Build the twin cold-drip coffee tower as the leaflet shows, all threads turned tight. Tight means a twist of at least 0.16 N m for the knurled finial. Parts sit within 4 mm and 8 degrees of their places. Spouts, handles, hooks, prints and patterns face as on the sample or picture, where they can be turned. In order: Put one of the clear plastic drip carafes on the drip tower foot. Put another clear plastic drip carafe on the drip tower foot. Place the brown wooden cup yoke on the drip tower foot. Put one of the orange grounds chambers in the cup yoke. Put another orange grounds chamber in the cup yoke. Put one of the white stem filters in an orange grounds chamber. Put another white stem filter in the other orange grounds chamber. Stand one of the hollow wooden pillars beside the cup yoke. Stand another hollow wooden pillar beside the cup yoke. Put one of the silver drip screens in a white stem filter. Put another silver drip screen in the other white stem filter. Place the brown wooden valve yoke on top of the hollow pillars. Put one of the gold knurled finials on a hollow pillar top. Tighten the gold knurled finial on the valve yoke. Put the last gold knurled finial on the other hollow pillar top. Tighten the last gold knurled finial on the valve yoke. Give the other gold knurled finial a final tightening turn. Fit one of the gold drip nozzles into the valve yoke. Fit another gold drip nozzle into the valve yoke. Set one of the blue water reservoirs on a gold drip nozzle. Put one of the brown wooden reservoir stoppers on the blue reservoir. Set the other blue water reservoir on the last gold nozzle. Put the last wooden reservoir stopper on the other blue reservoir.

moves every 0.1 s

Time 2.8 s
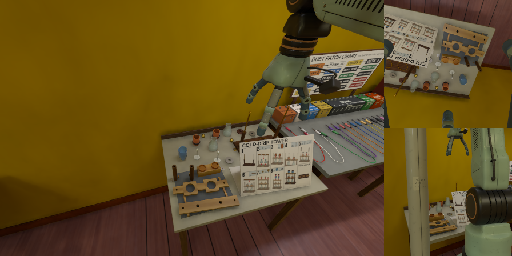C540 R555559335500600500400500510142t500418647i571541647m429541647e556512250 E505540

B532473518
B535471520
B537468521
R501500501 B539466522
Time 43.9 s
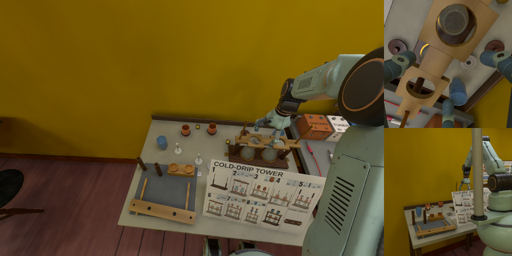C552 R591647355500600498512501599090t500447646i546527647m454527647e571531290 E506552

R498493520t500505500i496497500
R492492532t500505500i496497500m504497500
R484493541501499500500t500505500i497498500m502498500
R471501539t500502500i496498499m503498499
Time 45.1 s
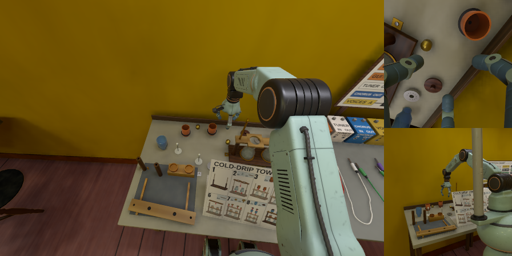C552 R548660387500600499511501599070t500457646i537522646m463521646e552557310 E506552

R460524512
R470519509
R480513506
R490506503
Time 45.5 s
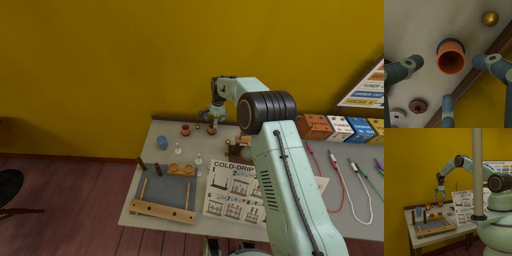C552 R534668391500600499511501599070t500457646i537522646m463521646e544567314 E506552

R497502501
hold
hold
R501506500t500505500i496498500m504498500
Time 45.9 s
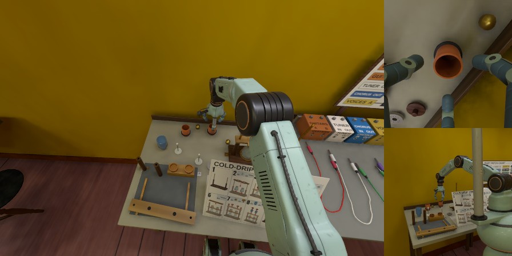C552 R533669391500600499511501599070t500457646i537522646m463521646e544568314 E506552

R501513500
R500517501i496498500
R500519501t500505500i496498500m504498500
R500516500i496498500m504498500
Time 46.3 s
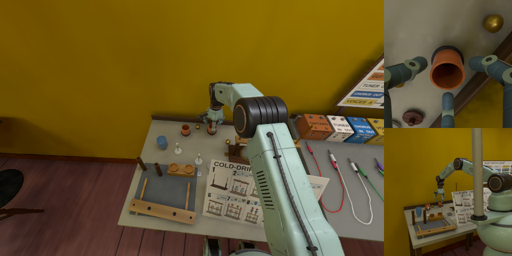C552 R533677391500600499511501599059t500463646i533519647m467519646e544572316 E506552

R500512500t500504500i496497500
R500506500t500504500i496497500m504498500
Rt500504500i496497500m503498500
Rt500504500i496498500m503498500
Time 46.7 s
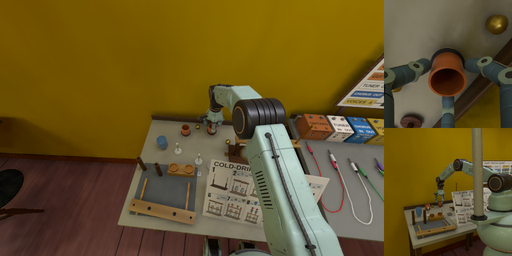C552 R533679391500600499511501599049t500468646i528516646m472517646e544574316 E506552

Rt500504500i496498500m503498500
Rt500504500i496498500m503498500
Rt500504500i496498500m503498500
Rt500501500i499499500m501500500
Rt500506498i492495497m508495497
R500499500t500512496i485491493m515491494
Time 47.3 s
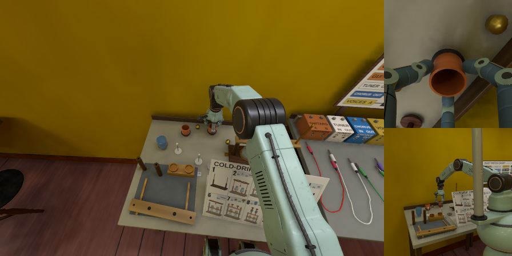C552 R533679392500600499511501599044t500471647i526515647m474515646e544574316 E506552

R500492500t500515494i480488491m519489492
R501483499i481489491
R507477497
R515473494
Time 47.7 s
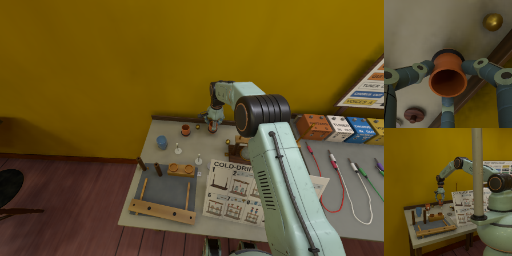C552 R534673391500600499511501599041t500472646i524514646m475514646e545569315 E506552

R525469490
R532469487
R535469485
R537468485
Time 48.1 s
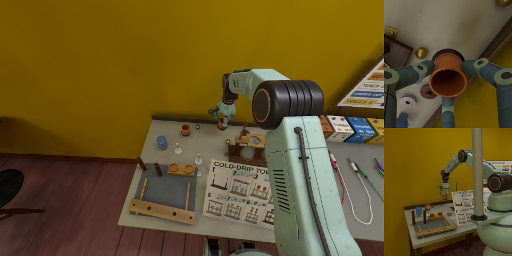C552 R547659386500600500511500599041t500472646i524514646m475514646e551554309 E506552

R538469485
R538471485
R538471485
R538472484
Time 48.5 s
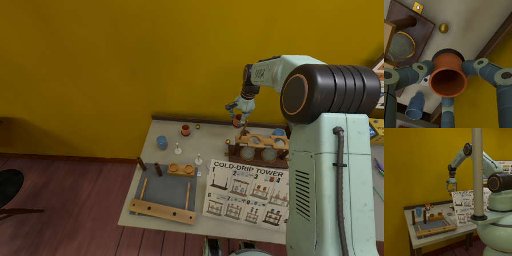C552 R562647380500600500511500599041t500472646i524514646m475514646e559542302 E506552

R539474483
R539476481
R539480478
R539484475
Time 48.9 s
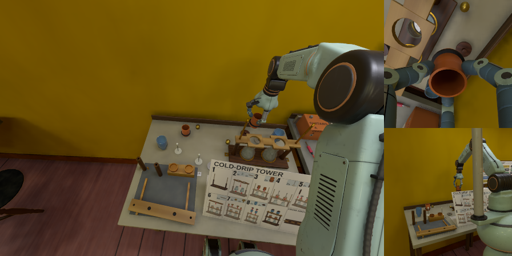C552 R579636371499600500511500599041t500472646i524514646m475514646e567534293 E506552

R538490471
R537495468
R534499467
R530501469
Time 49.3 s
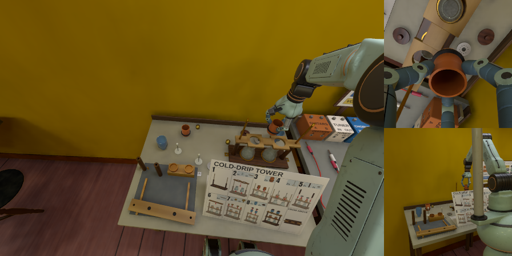C552 R597632357499600500511500599041t500472646i524514646m475514646e572527285 E506552

R523502476
R515502484
R507501492
hold
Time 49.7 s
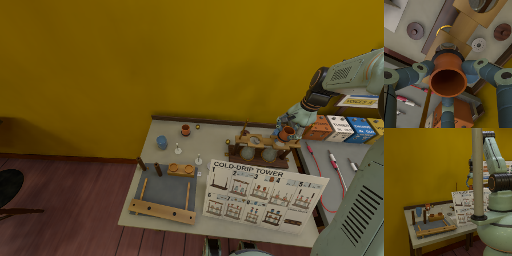C552 R604633349499600500511500599041t500472646i524514646m475514646e574524281 E506552

Rm519491492
R500500501
R500501500
R500506500
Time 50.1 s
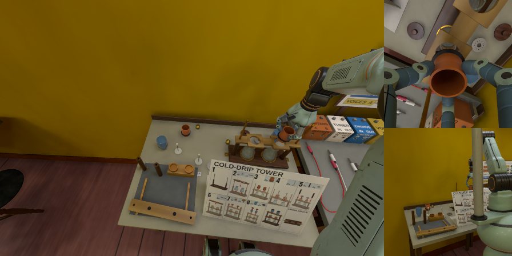C552 R604633349500600500511500599041t500472646i524514646m475515646e574525281 E506552

R500511500
R500512500
R500510500
R500507499
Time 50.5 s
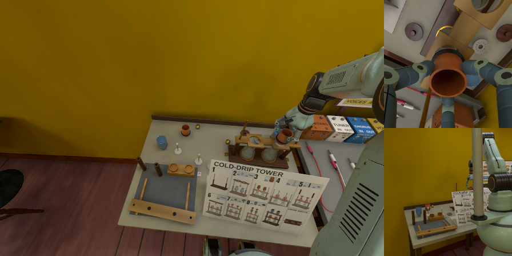C552 R605638349500600500511500599041t500472646i524514646m475515646e575526283 E506552

R499507499
R500508500
R500510501
R500509500
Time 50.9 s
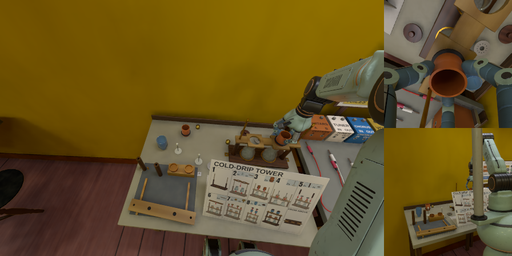C552 R604641349500600500511500599041t500472646i524514646m475515646e576528285 E506552

R500508500
R500504500
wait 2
Rt500510496i486492494m514492494
Rt500503499i495497499m505497499
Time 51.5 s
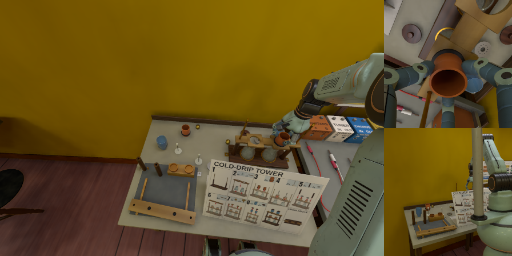C552 R604643349500600500511500599042t500472646i525514646m475515646e576528285 E506552

Rt500499500i501500500m499501500
Rt500497500i503502500m497502500
Rt500495500i504503500m496503500
Rt500485500i513508500m488507500
Rt500487500i511507500m490506500
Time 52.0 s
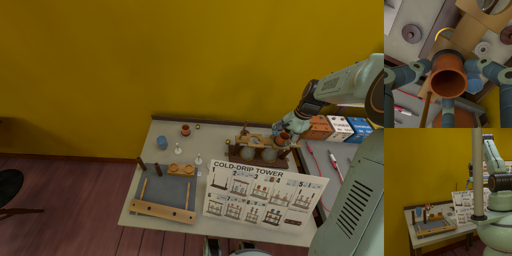C552 R604643349500600500511500599053t500465646i530517646m470518646e576528285 E506552

R500500500t500491500i508505500m492504500
hold
Ri501500500
R500498500
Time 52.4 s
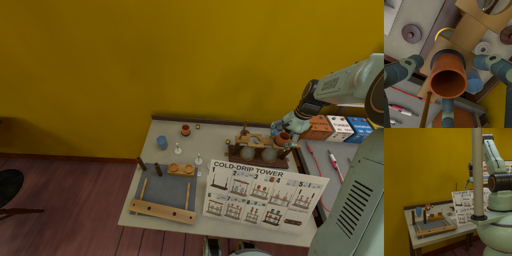C552 R604643349500600500511500599071t500457646i537522646m462522646e576528285 E506552

R500490500
R499481501
R492477507
R483478516
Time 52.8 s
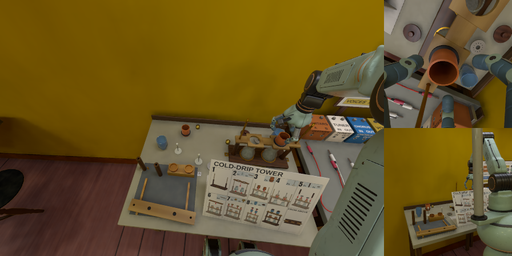C552 R602635351500600500511500599071t500457646i538522646m462522646e574526283 E506552

R473487525499499500500
R464496532
R460501535500500500500
R458503534
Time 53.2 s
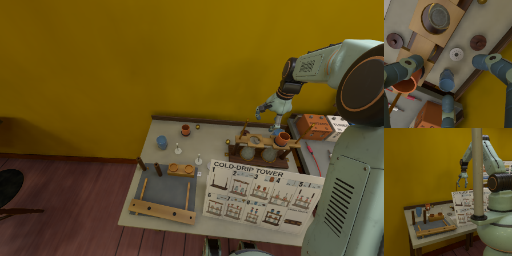C552 R586633365500600499510501599071t500457646i538522646m462522646e569530289 E506552

R457506531
R455508529
R453511525
R452513521
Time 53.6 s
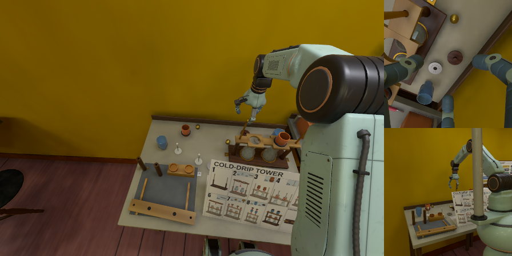C552 R566637377500600499510501599071t500457646i538522646m462522646e561538298 E506552

R451515517
R450517514
R450519511
R451519508
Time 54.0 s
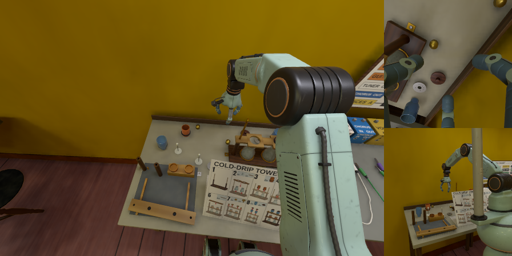C552 R544645383501600499510501599071t500457646i538522646m462522646e552545304 E506552

R451520507
R451521507501500501500
R451523506
R452522505
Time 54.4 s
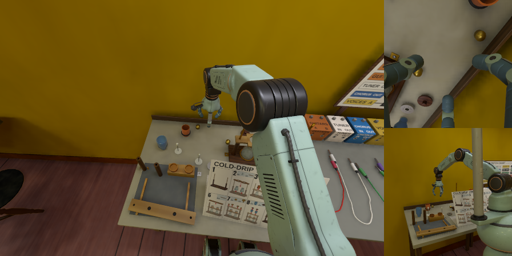C552 R523655386500600499510501599071t500457646i538522646m462522646e541554308 E506552

R452523505
R453523506
R453523506
R458521505
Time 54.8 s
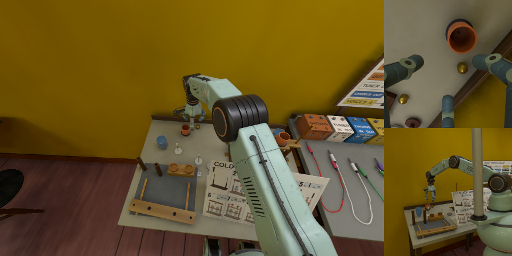C552 R505663388500600499510501599071t500457646i538522646m462522646e530568312 E506552

R467517503
R479511503
R490505502
hold
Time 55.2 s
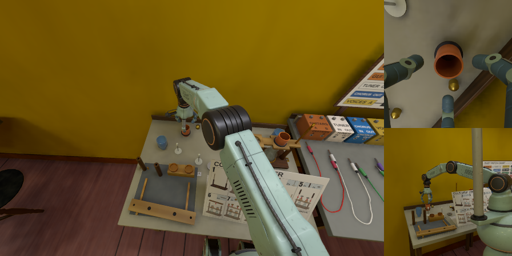C552 R494669389500600499510501599071t500457646i538522646m462522646e524578313 E506552

hold
hold
R500506500t500504500i496498500m504498500
R500513500
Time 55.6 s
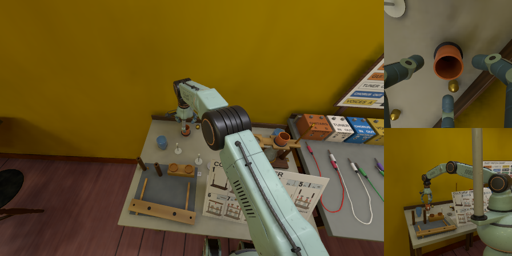C552 R494671389500600499510501599068t500458646i536521646m463521646e524579313 E506552

R501518501t500504500i496498500
R501519501t500504500i496498500m504498500
R500516500t500504500i496498500m504498500
R500511500t500504500i496498500
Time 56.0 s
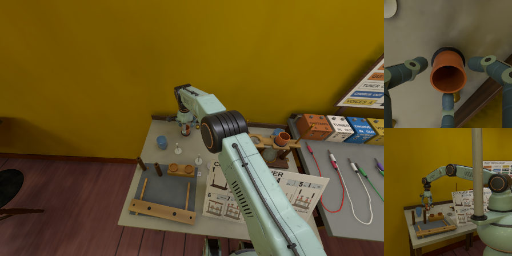C552 R494678389500600499510501599058t500463646i532518646m468519646e524584314 E506552

R500506500t500504500i496498500m503498500
Rt500504500i496498500m503498500
Rt500504500i496498500m503498500
Rt500504500i496498500m503498500
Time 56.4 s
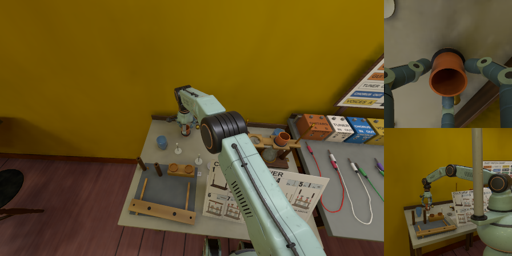C552 R494679389500600499510501599049t500468646i528516646m471517646e523585314 E506552

Rt500504500i496498500m503498500
Rt500504500i496498500m503498500
Rt500504500i496497500m503498500
Rt500502499i496497498m503498499
Rt500508497i489493495m511494496
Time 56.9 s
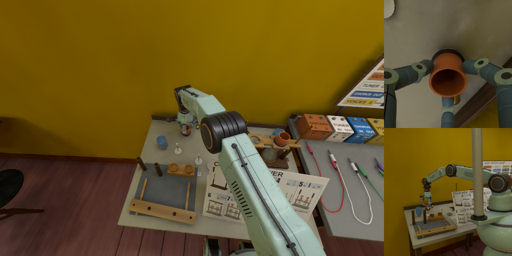C552 R494679389500600499510501599044t500471647i525515647m473516646e523585314 E506552

Rt500513495i483489492m517490493
R500498500t500515495i482489492m518490492
R500491500t500514495
R501484500
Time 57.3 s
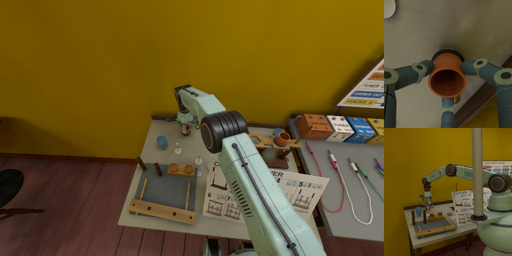C552 R494677389500600499510501599041t500471646i524514646m475515646e524584314 E506552

R509478499
R518475497m517490493
R529472496
R538473494
